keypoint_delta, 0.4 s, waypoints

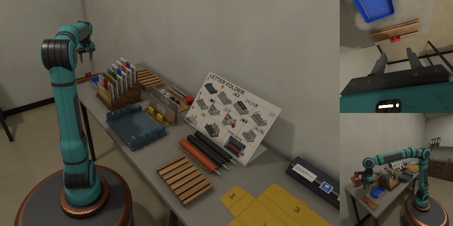R -521 659 1440, -15 97 18, -78 0 -63, 54. Camera 802, 4 59 80, 100 -6 0

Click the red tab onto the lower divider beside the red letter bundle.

R496600506499499503499499503
